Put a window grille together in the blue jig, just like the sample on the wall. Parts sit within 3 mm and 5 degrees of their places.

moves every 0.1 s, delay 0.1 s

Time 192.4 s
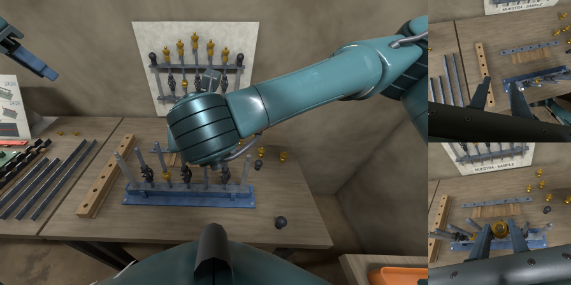C543 R494563326492569572599500511030e569516309 L407536344518591538590500457034e373519260 E500543

R499506512
R499505506
hold
hold
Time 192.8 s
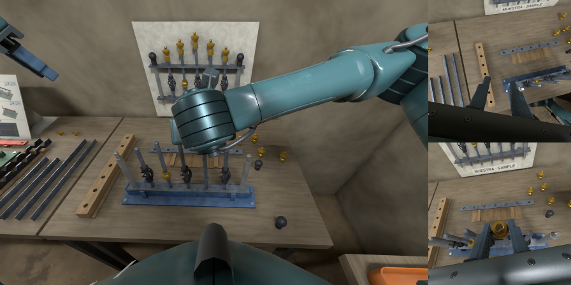C543 R494565329492569572599500511030e570518309 L407536344518591538590500457034e373519260 E500543

R500500499
hold
R500502499
R500504499
R499505499
R499505499
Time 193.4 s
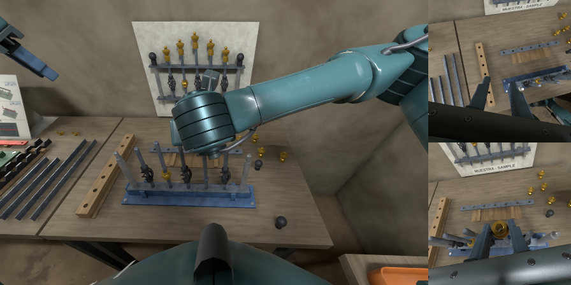C543 R494566329492569572599500511030e569519310 L407536344518591538590500457034e373519260 E500543

R500504500
R501504500
R500504500
R500504500
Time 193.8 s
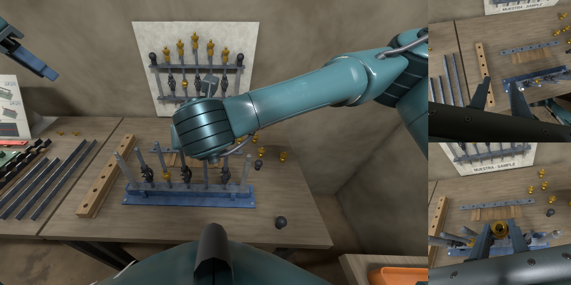C543 R494568329492569572599500511030e569520310 L407536344518591538590500457034e373519260 E500543

hold
hold
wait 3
R500500501
hold
